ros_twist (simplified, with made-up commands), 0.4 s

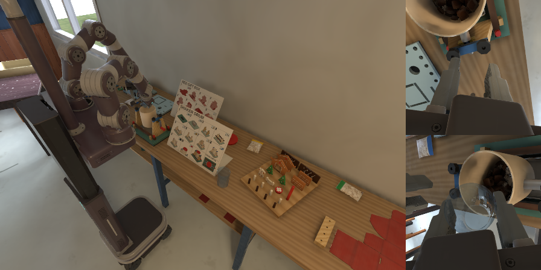R 401 111 266, 30 58 -76, 16 -81 -56, 49. L 409 233 258, -1 -1 -100, -88 48 0, 33. Base. Camera -230 -924 993, 57 50 -65, 66 -75 0

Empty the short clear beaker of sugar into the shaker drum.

right_twist: {linear: {x: 0.003, y: 0.001, z: -0.002}, angular: {x: 0.00, y: 0.00, z: 0.00}}
right_gripper: {position: 0.045}
left_twist: {linear: {x: 0.002, y: 0.000, z: -0.001}, angular: {x: 0.01, y: 0.00, z: 0.00}}
left_gripper: {position: 0.033}
cmd_vel: {linear: {x: 0.083, y: -0.259}, angular: {z: 0.000}}
